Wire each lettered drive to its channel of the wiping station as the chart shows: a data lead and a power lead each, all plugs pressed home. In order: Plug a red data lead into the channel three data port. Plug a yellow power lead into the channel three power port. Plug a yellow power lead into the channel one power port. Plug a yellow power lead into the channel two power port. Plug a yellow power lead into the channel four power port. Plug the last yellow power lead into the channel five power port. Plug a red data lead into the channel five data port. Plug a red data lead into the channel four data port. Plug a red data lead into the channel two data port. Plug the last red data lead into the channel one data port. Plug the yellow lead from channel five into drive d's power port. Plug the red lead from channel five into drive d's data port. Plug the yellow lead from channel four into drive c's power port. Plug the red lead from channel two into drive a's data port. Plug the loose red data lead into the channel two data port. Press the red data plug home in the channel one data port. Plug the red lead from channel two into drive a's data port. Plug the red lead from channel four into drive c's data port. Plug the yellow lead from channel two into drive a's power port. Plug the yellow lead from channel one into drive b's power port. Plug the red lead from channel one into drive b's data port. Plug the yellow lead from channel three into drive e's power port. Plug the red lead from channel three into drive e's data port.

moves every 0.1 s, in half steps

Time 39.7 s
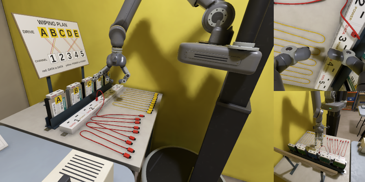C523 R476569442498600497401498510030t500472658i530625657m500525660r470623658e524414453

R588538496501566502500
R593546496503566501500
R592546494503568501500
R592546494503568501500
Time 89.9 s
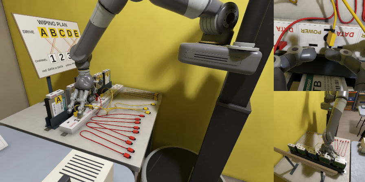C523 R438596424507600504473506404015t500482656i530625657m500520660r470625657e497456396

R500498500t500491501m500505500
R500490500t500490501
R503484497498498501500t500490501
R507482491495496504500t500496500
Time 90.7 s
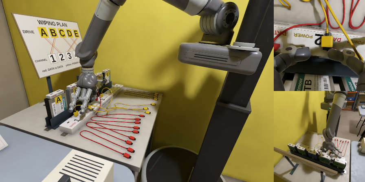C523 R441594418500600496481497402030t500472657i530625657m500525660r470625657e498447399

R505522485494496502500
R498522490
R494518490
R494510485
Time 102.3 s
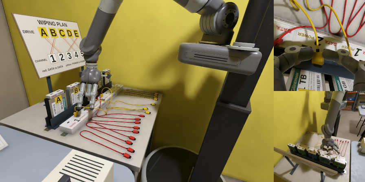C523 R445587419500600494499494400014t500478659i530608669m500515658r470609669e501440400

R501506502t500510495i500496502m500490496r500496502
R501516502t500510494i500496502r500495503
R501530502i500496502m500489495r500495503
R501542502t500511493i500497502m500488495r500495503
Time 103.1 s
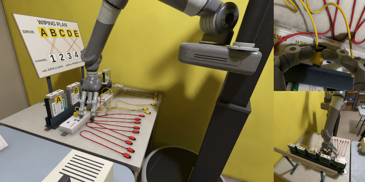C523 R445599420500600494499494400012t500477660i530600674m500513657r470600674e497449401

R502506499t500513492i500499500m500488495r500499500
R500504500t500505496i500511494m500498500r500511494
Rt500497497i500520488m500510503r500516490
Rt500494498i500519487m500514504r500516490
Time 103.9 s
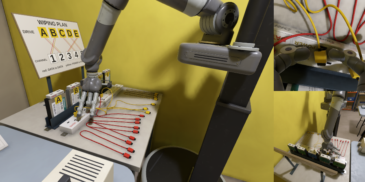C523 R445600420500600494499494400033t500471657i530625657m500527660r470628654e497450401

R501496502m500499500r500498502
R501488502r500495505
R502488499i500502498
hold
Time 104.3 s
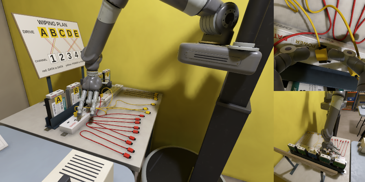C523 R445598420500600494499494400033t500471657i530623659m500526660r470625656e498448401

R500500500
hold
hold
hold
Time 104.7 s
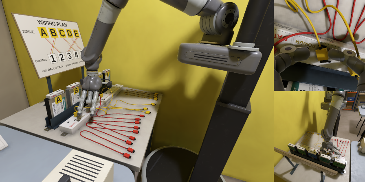C523 R445598420500600494499494400032t500471657i530623659m500526660r470625657e498448401

hold
hold
hold
hold
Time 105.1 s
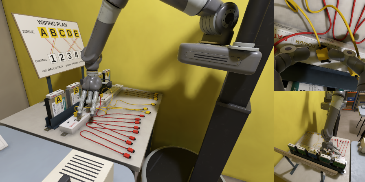C523 R445598420500600494499494400032t500471657i530623659m500526660r470625657e498448401

R500498496e500496506
R500494494e501494504
R500484494500496500500
R500474496500490500500i500502498
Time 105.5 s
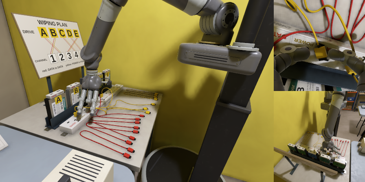C523 R445595418500600494502494400032t500471657i530623659m500526660r470625657e498447401

R499470498500472500500t500502500i500501499m500497499r500498502
R500472500500458500500t500500501i500502498m500500501r500499500
R498476501500462500500t500502500i500502498m500497499r500499501
R501484502500472500500t500501500i500504496m500501500r500501499
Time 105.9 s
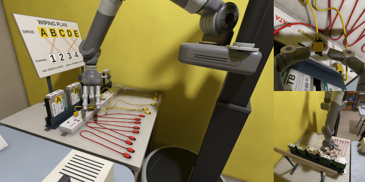C523 R445590418501600495528494404030t500472658i530622660m500525660r470622660e500442402

R501492502500486500500r500504496
Rr500503497
hold
Rr500504497
R500502500499500498500
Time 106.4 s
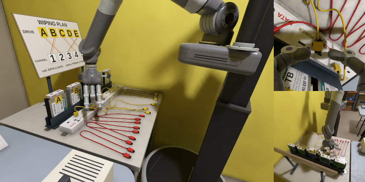C523 R445589418502600495532494405030t500472658i530622660m500526660r470622659e500441402

R500510500495500498500r500502498
R499520503488502496500
R497532503478504493500
R497542503473504491500
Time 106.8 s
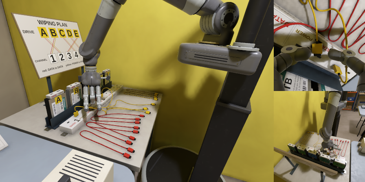C523 R445592418504599488531487406030t500472658i530622660m500526660r470625656e497446409

R498534501481502495500
R500522500
R502510499498500501500
R500502500
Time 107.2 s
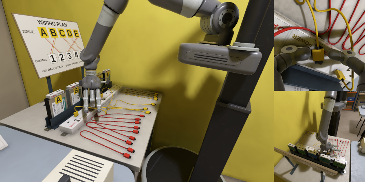C523 R445599418508597477529476407030t500472658i530622660m500526660r470625657e495452416

hold
R500500500
hold
R502504499
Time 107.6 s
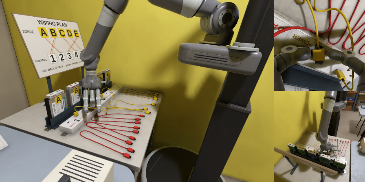C523 R445599419507597477529476407030t500472658i530622660m500526660r470625657e495452416

R500506500497500499500
R500508500
R501508502
hold
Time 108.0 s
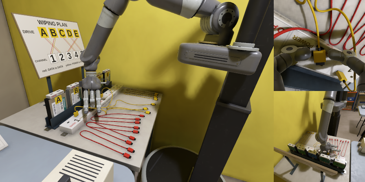C523 R445600419508597476529475408030t500473657i530622660m500526660r470625657e495454417

R502504499t500499501
hold
Rt500504501i500503497m500496501
hold
Rt500505500m500495500
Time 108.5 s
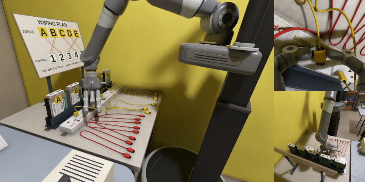C523 R444600419507597477529476407026t500475658i530621660m500523660r470625657e495454417

Rt500504500m500495500
Rt500503500m500495500
Rt500503500m500495500
Rt500504500m500495500
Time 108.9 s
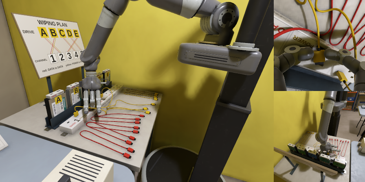C523 R445600419507597477529475407018t500478658i530621660m500519660r470625657e495454417

Rt500499499m500499499
Rt500503498i500502498m500492495r500496503
Rt500507496i500498501m500485491r500493506
Rt500511494i500495504m500481488r500493506
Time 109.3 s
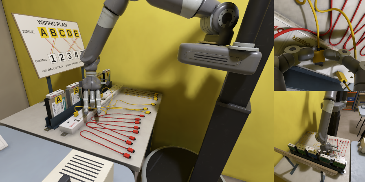C523 R445601419508597476529475408017t500478658i530619662m500518660r470622659e495454417

Ri500494505m500481489r500492506
R502496499t500512494i500495504m500480489r500492506
R502484499i500496503r500492506e504484509
R500464500r500492505e507470508
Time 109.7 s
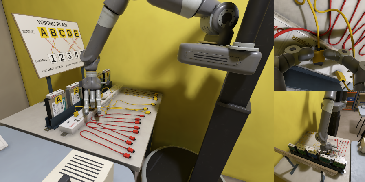C523 R445599418508597476529475408016t500478658i530611668m500518661r470612667e495452418

R499444503i500498501r500492505e513456499
R500444500i500498501m500480488r500492505e513458495
R500458500r500492505
R501476502i500496502r500493504
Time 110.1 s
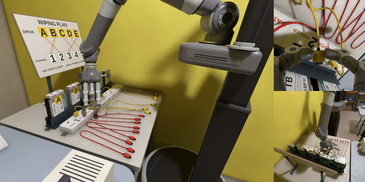C523 R445588418507597476529475408016t500478658i530608670m500517661r470602673e498443417

hold
Ri500495503
Ri500495503
hold
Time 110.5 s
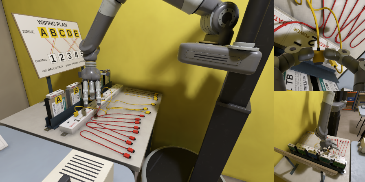C523 R445587419508597476529475408016t500478658i530603673m500517661r470598675e498443417

R498490505502508499500
R492472514504520499500
R487468522509536496500
R480482531515552494500
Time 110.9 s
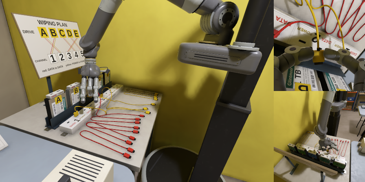C523 R443582422505598479513478403016t500478658i530600675m500517661r470598675e499440415

R489508528512550487500
R511534517506536476500
R539546502498514467500
R563544484490494459500
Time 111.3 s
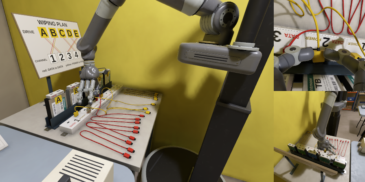C523 R446588425517597481484484403016t500478658i530600675m500517661r470598675e496449412

R567542478487488460500
R557546482490488468500
R535546491492490480500
R507540497496496491500
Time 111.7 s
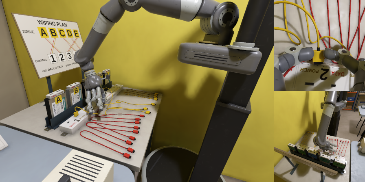C523 R458598421542588476488480403016t500478658i530600675m500517661r470598675e493464415

R489522504501502502500
R483502507504508511500
R483488505509510518500e506454493
R478482504511512522500e511442483
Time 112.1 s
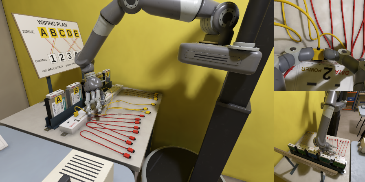C523 R456600422537590477485481403016t500478658i530600675m500517661r470598675e493463415

R478484504511514523500e511444474
R481486505514514525500e514444471
R485484506513512523500t500513493m500479488r500499500
R489482504512508519500
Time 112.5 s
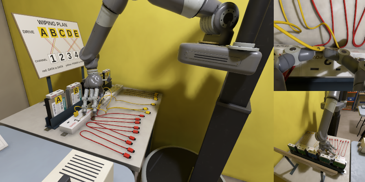C523 R451597423517597483477487403016t500478659i530600675m500517661r470597676e495452410

R486480503509506512500
R480478504508504503500t500514492r500498501
R469482510509504501500
R458488512513504499500
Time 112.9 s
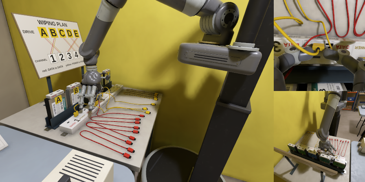C523 R446592425511599489474493404016t500478659i530600675m500517660r470595677e497449406

R458494512512504498500
R467496509510502498500
R483498507
R494498502503500501500
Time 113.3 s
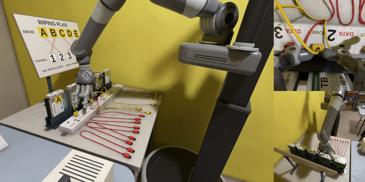C523 R439592427512599496472500404016t500478659i530600675m500517660r470595677e496454402

R499500503
hold
hold
R498506501505502496500
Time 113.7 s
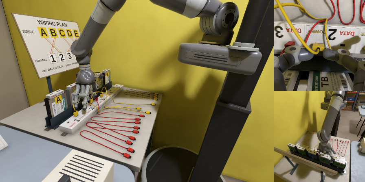C523 R439592427512599497472500404016t500478659i530600675m500517660r470595677e496454402

R494510500510502492500
R493512498
R496508500
R501504504
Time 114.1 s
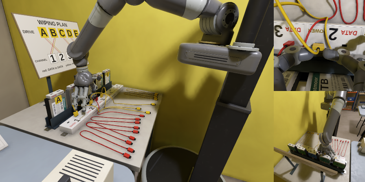C523 R438594427515599501472505404016t500478659i530600675m500517660r470595677e495459400

hold
hold
hold
hold
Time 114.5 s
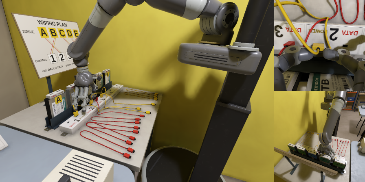C523 R438594427515599501472505404016t500478659i530600675m500517660r470595677e495459400

hold
hold
hold
hold
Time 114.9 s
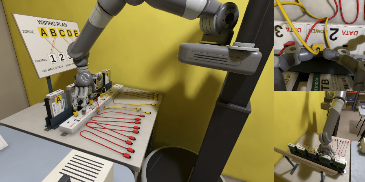C523 R438594427515599501472505404016t500478659i530600675m500517660r470595677e495458400

hold
hold
hold
hold
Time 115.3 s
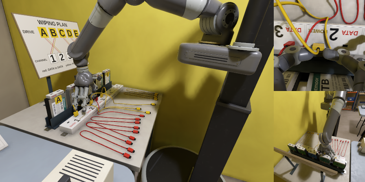C523 R438594427515599501472505404016t500478659i530600675m500517660r470595677e495458400

hold
hold
hold
hold
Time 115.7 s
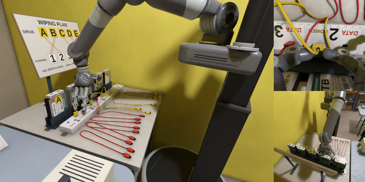C523 R438594427515599501472505404016t500478659i530600675m500517660r470595677e495459400

hold
hold
R497502499
R497504497
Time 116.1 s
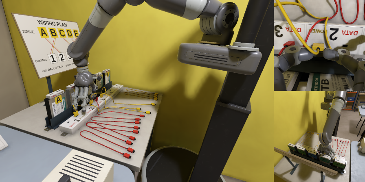C523 R438594427515599501472505404016t500478659i530600675m500517660r470595677e495459400

hold
R500504500
R498506501
R498508501
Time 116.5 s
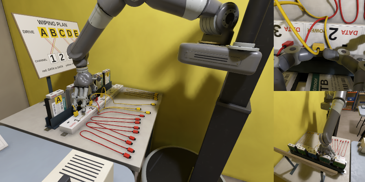C523 R438595427515599501472505404016t500478659i530600675m500517660r470595677e495460400

R500510500
R502512499
R502514499
R502518499
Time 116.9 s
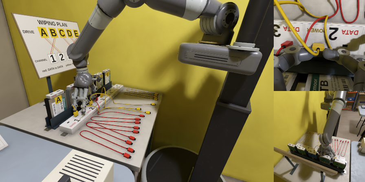C523 R437595427515599501472505404016t500478659i530600675m500517660r470595677e495460400

R504520499
R506520498
R506520498
hold
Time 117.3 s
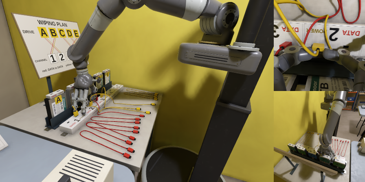C523 R437597427515599501472505404016t500477659i530600675m500516660r470595677e495462400

hold
hold
hold
hold
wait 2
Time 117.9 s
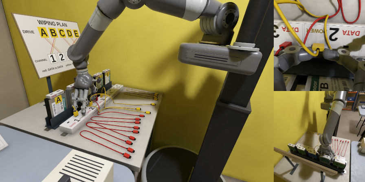C523 R437597427515599501472505404016t500477659i530600675m500516660r470595677e495462400

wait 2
R501506497
R499500498t500514493i500500499r500500499
Rt500511494i500507496m500486492r500508496
Rt500504497i500518488m500497497r500517491
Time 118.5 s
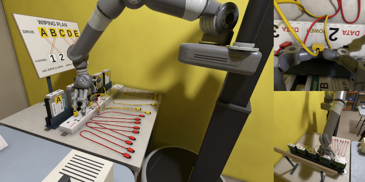C523 R437597427515599501472505404016t500477659i530601674m500516660r470596676e495461400

Rt500499499i500521485m500505500r500522487
Ri500518487m500506500r500519487
Rm500507501r500518486
Rt500499499m500503500r500515486
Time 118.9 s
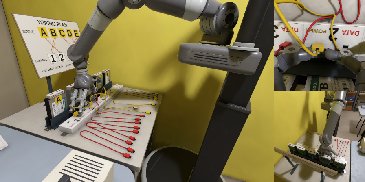C523 R437597427515599501472505404021t500476658i530622659m500520660r470618663e495462400

Rr500511489
Rr500507492
Rr500507493
hold
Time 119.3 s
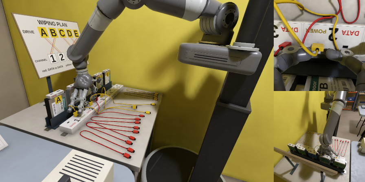C523 R437597427515599501471505404024t500475657i530624657m500522660r470628654e495462400

Rr500504495
Rr500501499
Rt500501500
Rr500500499
